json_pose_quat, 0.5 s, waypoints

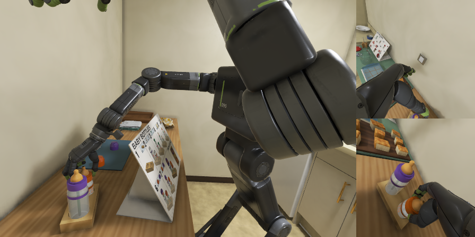R 598 -53 919, 0 0 -100, 89 46 0, 43, tips 14 18 124, 25 75 125, 7 77 125, -10 41 57, -22 41 52. L 545 190 1404, 54 -61 -58, -69 -71 12, 96, tips 15 12 123, 21 -106 124, 4 -106 125, -13 -107 122, -28 -104 102. Base. Camera 474 530 1300, -33 -91 -26, -94 32 9
{"right": {"position": [0.598, -0.053, 0.919], "rotation": [0.001, 0.518, 0.856, 0.000], "gripper": 0.043, "thumb": [0.014, 0.018, 0.124], "index": [0.025, 0.075, 0.125], "middle": [0.007, 0.077, 0.125], "ring": [-0.010, 0.041, 0.057], "little": [-0.022, 0.041, 0.052]}, "left": {"position": [0.545, 0.190, 1.404], "rotation": [0.219, 0.834, -0.308, 0.402], "gripper": 0.096, "thumb": [0.015, 0.012, 0.123], "index": [0.021, -0.106, 0.124], "middle": [0.004, -0.106, 0.125], "ring": [-0.013, -0.107, 0.122], "little": [-0.028, -0.104, 0.102]}, "base": [0.000, 0.000, 0.000]}

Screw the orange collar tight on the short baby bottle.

{"right": {"position": [0.598, -0.053, 0.917], "rotation": [0.001, 0.570, 0.822, 0.000], "gripper": 0.029, "thumb": [0.019, 0.051, 0.114], "index": [0.022, 0.060, 0.122], "middle": [0.006, 0.061, 0.121], "ring": [-0.011, 0.042, 0.056], "little": [-0.021, 0.041, 0.052]}, "left": {"position": [0.546, 0.190, 1.404]}}
